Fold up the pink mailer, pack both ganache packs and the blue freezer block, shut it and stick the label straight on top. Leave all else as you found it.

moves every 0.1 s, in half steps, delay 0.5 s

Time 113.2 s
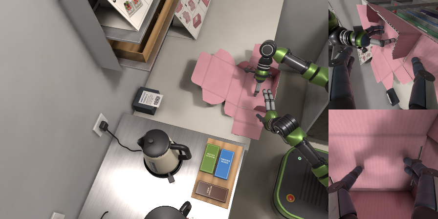C561 R567843459492600503524499597094t500443645i512552647m488556645e646796427 L566822419486537592479589460126t500575645i512426647m488426647e628800307

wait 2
L472500461503498500500
L441498426506498501500
L400504437508498501500
L374512480514496502500
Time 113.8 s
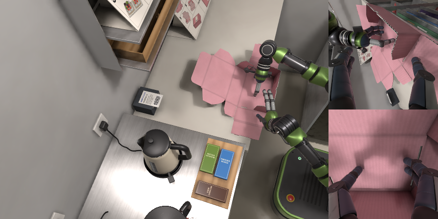C561 R567843459492600503524499597094t500443645i512552647m488556645e646796427 L567822419486537592479589460126t500575645i512426647m488426647e628800307

L356520523517494503500
L356522541518494504500
L377520552515494504500
L408518560512496503500
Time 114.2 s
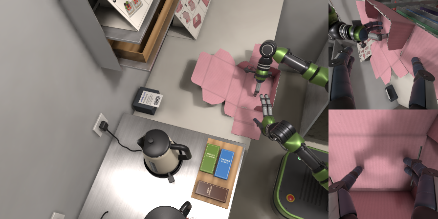C561 R567843459492600503524499597094t500443645i512552647m488556645e646796427 L560822411485535592479590462126t500575645i512426647m488426647e630800305

L447514563
L479508560503498500500
L506496535500500500500
L522484506500504500500
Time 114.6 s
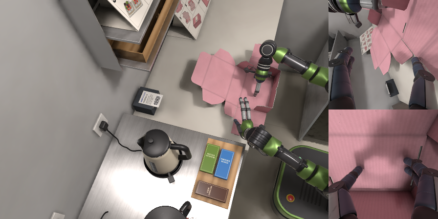C561 R567843459492600503524499597094t500443645i512553647m488556645e646796427 L536825414483525595479593471126t500575645i512426647m488426647e620800314

L536470491500512500500
L546460491499518498500
L550456501499522496500
L549460513500522493500t500499500
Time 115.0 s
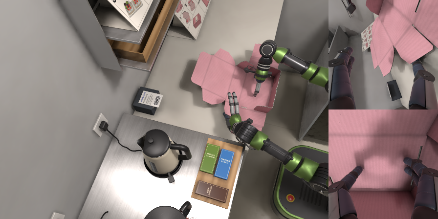C561 R567843459492600503524499597094t500443645i512553647m488556645e646796427 L527827424481521596478594476126t500575645i512426647m488426647e609797322

L542466527500522490500
L534470540498520487500
L525478548495514486500
L518484559492510486500t500498501
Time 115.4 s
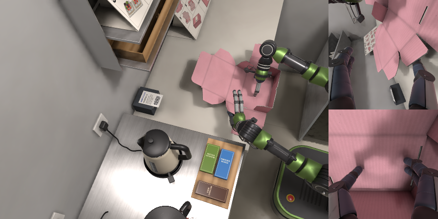C561 R567843459492600503524499597094t500443645i512553647m488556645e646796427 L533821423488521597476594477126t500576645i512426647m488426647e611798321

L511496566492504486500
L505506568491500487500
L500520567
L495528561
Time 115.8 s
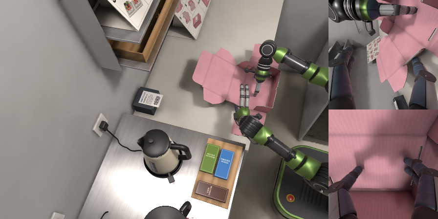C561 R567843459492600503524499597094t500443645i512553647m488556645e646796427 L541815428502522598480596479126t500576645i512426647m488426647e610798323

L489540553499500498500t500499501
L489542543
L491532529
L497512510
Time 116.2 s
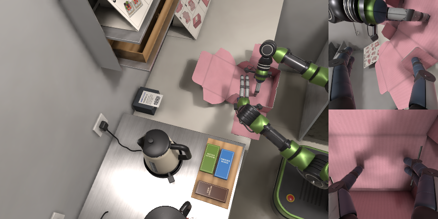C561 R567843459492600503524499597094t500443645i512553647m488556645e646796427 L543814439506527596487596474126t500575645i512426647m488426647e604795330

L505482479
L509458451501500502500t500501499
L508452422504502505500
L502466404508502511500t500502499
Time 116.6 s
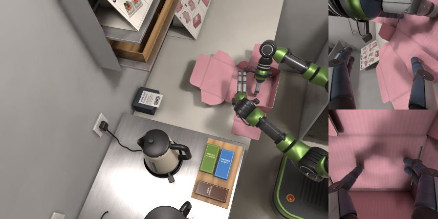C561 R567843459492600503524499597094t500443645i512553647m488556645e646796427 L542821448506527596488596473126t500574646i512426647m488426647e600792337

L489492404511496515500
L480514415510490517500
L481516447507490512500
hold
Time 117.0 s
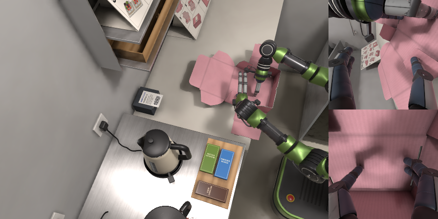C561 R567843459492600503524499597094t500443645i512553647m488556645e646796427 L543817443506527596487596474126t500574646i512426647m488426647e601793335

hold
hold
L500502503
hold
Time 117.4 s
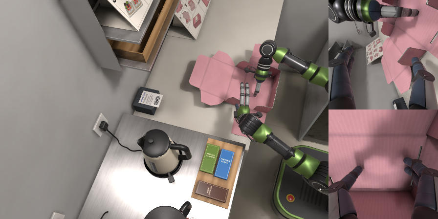C561 R567843459492600503524499597094t500443645i512553647m488556645e646796427 L540816426500522598479595478126t500576645i512426647m488426647e610798322

L499498488
L497488448503498500500
L506482409504494499500
L541492396507490500500
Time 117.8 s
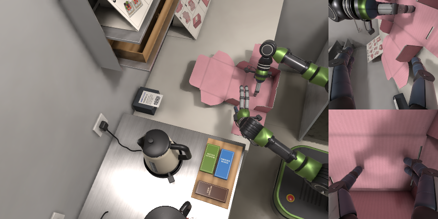C561 R567843459492600503524499597094t500443645i512553647m488556645e646796427 L540816425499522598478595479126t500576645i512426647m488426647e611798322

L576504405510486500500
L603518417513482501500
L613520425514480499500
L616524428514482499500
L612530433514482499500
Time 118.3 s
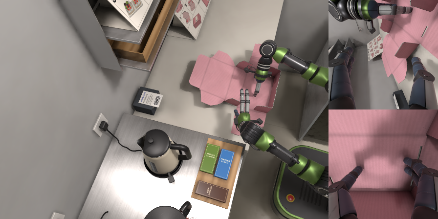C561 R567843459492600503524499597094t500443645i512553647m488556645e646796427 L540814415497520598479596480126t500576645i512426647m488426647e618799315

L598550448514482499500
L577572473514482499500
L543594511513482498500
L509594543512484499500
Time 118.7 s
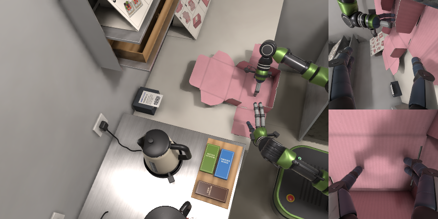C561 R567843459492600503524499597094t500443645i512553647m488556645e646796427 L558816399486513598480597485126t500576645i512426647m488426647e643798298

L482564563509488499500
L467528566
L462504560
L467494546
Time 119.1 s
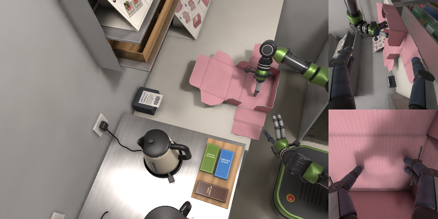C561 R567843459492600503524499597094t500443645i512553647m488556645e646796427 L574825391475504597482598491126t500576645i512426647m488426647e656792284

L479480525498500501500
L490466507497502502500
L498456501495506506500
L504450505491510511500t500499500
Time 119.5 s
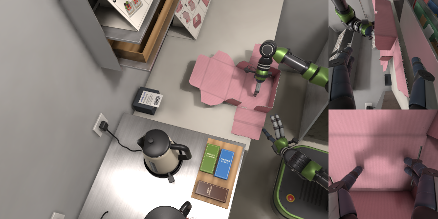C561 R567843459492600503524499597094t500443645i512553647m488556645e646796427 L573835400469500595483598495126t500576645i512426647m488426647e647794286

L509448516491514514500
L512448523489516515500
L516452533489516515500t500498501
L518456539489514515500
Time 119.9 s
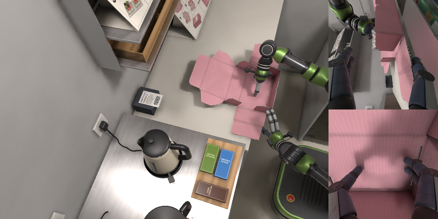C561 R567843459492600503524499597094t500443645i512553647m488556645e646796427 L568831405469500595482598494126t500576645i512426647m488426647e644796289

L519462546493508510500t500496502
L518470551494504505500
L517478557496502501500t500494502
L516486553t500495502
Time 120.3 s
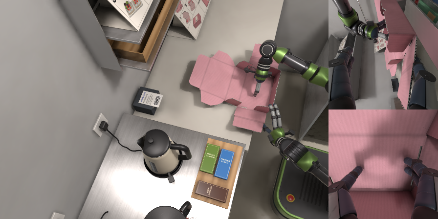C561 R567843459492600503524499597094t500443645i512553647m488556645e646796427 L571822407477504597473596490126t500577644i512426647m488426647e643796290

L510494537t500495502
L502500513t500496502
L491506484
L486510463t500495502
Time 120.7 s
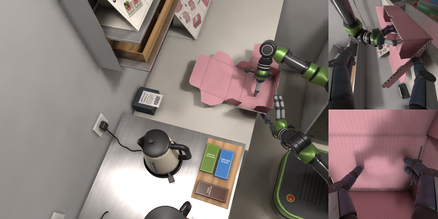C561 R567843459492600503524499597094t500443645i512553647m488556645e646796427 L574816415482508598467594487126t500577645i512426647m488426647e638798292

L481520450504500499500
L480530445508498497500
L478542449511492492500t500500501
L478544459511488487500t500501500
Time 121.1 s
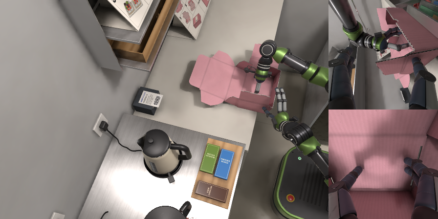C561 R567843459492600503524499597094t500443645i512553647m488556645e646796427 L576815420482509598467593486126t500575645i512426647m488426647e636798294

L483530477507490490500t500502499
Lt500502498
Lt500502499
Lt500502499
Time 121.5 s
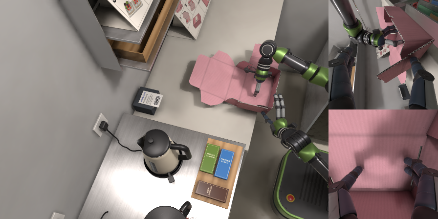C561 R567843459492600503524499597094t500443645i512553647m488556645e646796427 L573818411481506598468594488126t500572647i512426647m488426647e642797290

hold
R504530499501500502500 L504494492t500494500i500506500m500506500
R504530499505500511500 L519468459t500488500i500512500m500512500
R507528500509498519500 L531438428504492492500t500488500i500512500m500512500
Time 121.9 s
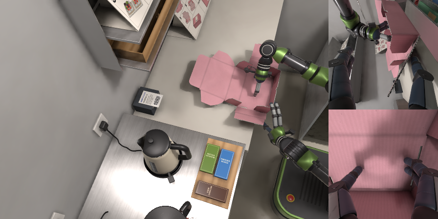C561 R567843459492600503524499597094t500443645i512553647m488556645e646796427 L570823407477503597474596491126t500573646i512426647m488426647e644796290

R509528499512500526500 L532418415517474473500t500489500i500511500m500511500
R510528497512500531500 L515412432532456452500t500503500i500511500m500511500
R510530497514500532500 L488418477547446436500i500511500m500511500
R510530497514500529500 L465436530554448428500i500511500m500511500
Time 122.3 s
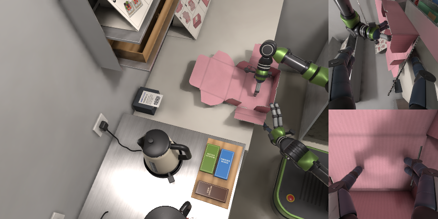C561 R567843459491600503524499597094t500443645i512553647m488556645e646796427 L571822406477503597474596491126t500572646i512429647m488430647e644796289

R509532499512500526500 L457470583557452422500i500511500m500511500
R506532498509500519500 L455502615553458417500i500511500m500511500
R504532499507500510500 L454524623548458413500i500511500m500511500
L445536614544456411500i500512500m500512500
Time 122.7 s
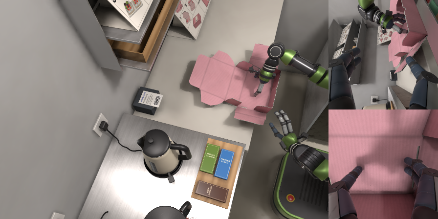C561 R568843459472596510524497597094t500443645i512554647m488556645e656799420 L574806392456497590499600503103t500565646i512446647m488446647e655789276

L435546597540450412500i500512500m500512500
L426554579535446412500t500499501i500501500m500501500
L420560563534444414500t500486502i500506499m500506499
L418562555534442414500t500496500i500505500m500505500
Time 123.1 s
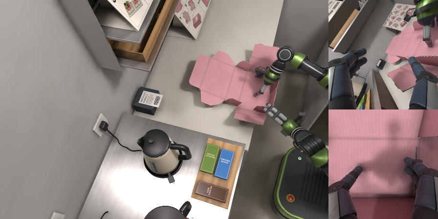C561 R569842458460590514525496597094t500444645i512554647m488556645e662800416 L567802405433496574535586536094t500568646i512457647m488457647e644794282

L417564548532440415500t500491499i500505500m500505500
L423564544529444422500t500493498i500504500m500503500
L432562535520458443500t500491499i500502500
L444560526512474466500t500490500i500501500
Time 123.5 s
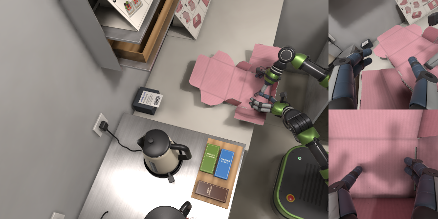C561 R569842458458590515525496597094t500443645i512554647m488556645e664800415 L556811421417522552556548568084t500567646i512466647m488466647e630800301

L456554517t500488500
L465544513t500488500
L479528508t500489500
L488514504500500500500t500488500
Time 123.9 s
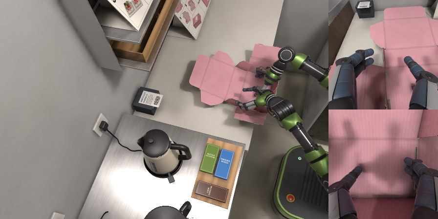C561 R569842459459590515525496597095t500443645i512554647m488556645e664800415 L540824430423557529538505592066t500554646i512472647m488471647e619799323

Lt500488500
L498502501t500490498i500508498m500508498
Lt500499500i500501500m500501500
Lt500495500i500505500m500504500
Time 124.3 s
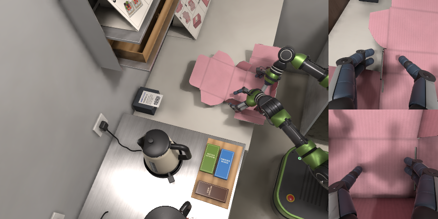C561 R569842459459590515525496597095t500443645i512554647m488556645e664800415 L534832432426561526534500594053t500541646i512472647m488471647e615797328

Li500503501m500503501
hold
Lt500495500i500505500m500504500
Lt500495500i500505500m500505500
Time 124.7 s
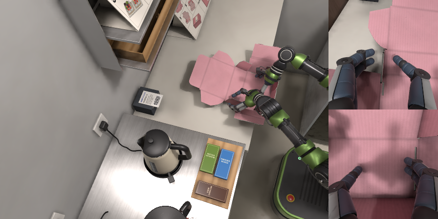C561 R569842459459590515525496597095t500443645i512554647m488556645e664800415 L533833432426561526534500594037t500530645i512476646m488475646e615797328

Lt500495500i500505500m500505500
Lt500495500i500505500m500505500
Lt500495500i500505500m500505500
Lt500495500i500505500m500505500
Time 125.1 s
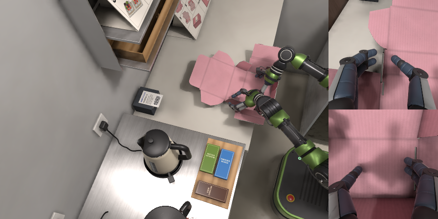C561 R569842459459590515525496597095t500443645i512554647m488556645e664800415 L533833432426561526534500594032t500526645i512478647m488478647e615797328

Lt500495500i500505500m500505500
Lt500495500i500505500m500505500
Lt500495500i500505500m500505500
Lt500495500i500505500m500505500
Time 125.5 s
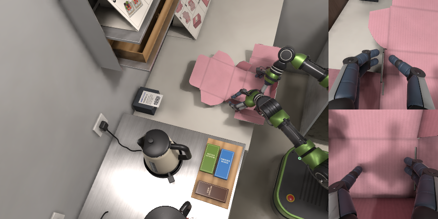C561 R569842459459590515525496597095t500443645i512554647m488556645e664800415 L534833432426561526534500594019t500520645i512484647m488484647e615797328

Lt500495500i500505500m500505500
Lt500495500i500505500m500505500
Lt500498499i500502499m500502499
Lt500490494i500509495m500507496
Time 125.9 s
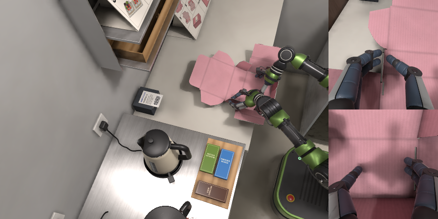C561 R569842459459590515525496597095t500443645i512554647m488556645e664800415 L534833432426561526534500594008t500514645i512490647m488489647e615797328

Lt500481489i500516491m500514492
Lt500476485i500520489m500518490
Lt500477487m500517491
L501500502499500498500
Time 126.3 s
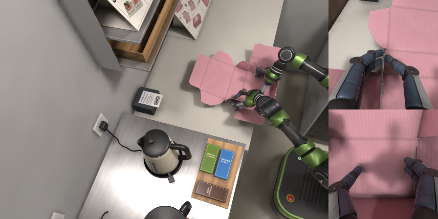C561 R569842459459590515525496597095t500443645i512554647m488556645e664800415 L534833432426561526534500594000t500510646i512493648m488493647e615797328

L513496501498500494500
L523492498496500488500
L531492495495500486500
L533494491494500485500
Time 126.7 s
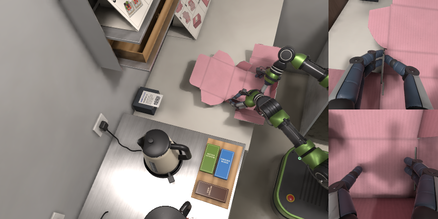C561 R569842459459590515525496597095t500443645i512554647m488556645e664800415 L533833432426561526534500594000t500508644i512494646m488495645e615797328

L535498490494500485500
L535502490494500482500
L535508490494500482500
L535512490493502480500
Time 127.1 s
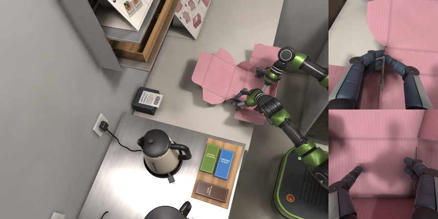C561 R569842459459590515525496597095t500443645i512554647m488556645e664800415 L536832432428565526533500594000t500508644i512494645m488494646e615797328

L535516490493502480500
L533522491493502480500
L530526490493500480500
L526528491491500481500i500518491m500519490
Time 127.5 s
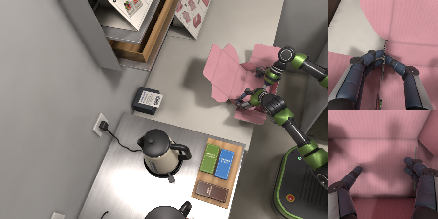C561 R569842459459590515525496597095t500443645i512554647m488556645e664800415 L542831430435572523533500594000t500508644i512495645m488494646e616798327

L518528494
L509528499496500491500
hold
hold
